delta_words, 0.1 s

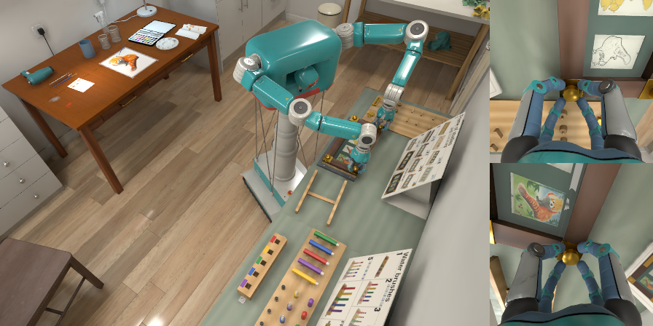R 460 1191 953, 0 100 -1, 48 -1 -88, 30, tips 0 -22 123, 21 0 123, 0 22 123, -22 0 123. L 642 1192 1218, 0 100 0, -98 0 -20, 30, tips 0 22 123, 21 0 123, 0 -22 123, -22 0 123. Base. Camera 1246, -3 77 64, 100 4 0

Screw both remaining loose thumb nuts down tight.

R left 1 ccw 29 tipleft 1 close 1t500500500i500500500r501500500 L left 1 up 1 near 1 ccw 29 close 1t500500500i499500500m500500500r500500500 B500500500
